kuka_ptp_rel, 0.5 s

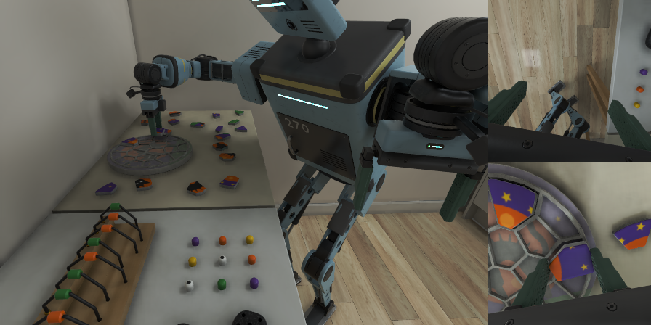R joints 7 87 29 113 89 -94 64, 397 -500 59, 0 0 -100, -67 -74 0, 55. L joints 122 73 -60 121 -73 115 -90, 392 363 201, 0 0 -100, 61 -79 0, 110. Torso joints 324. Base. Camera 773 445 439, -58 -66 -48, -76 65 1

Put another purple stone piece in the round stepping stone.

R: PTP_REL {A1 -0.38, A2 0.39, A3 -0.62, A4 1.05, A5 0.05, A6 0.90, A7 2.06}
R: GRIP(45.2)
L: PTP_REL {A1 -0.03, A2 0.04, A3 -0.01, A4 -0.04, A5 -0.03, A6 -0.02, A7 -0.08}
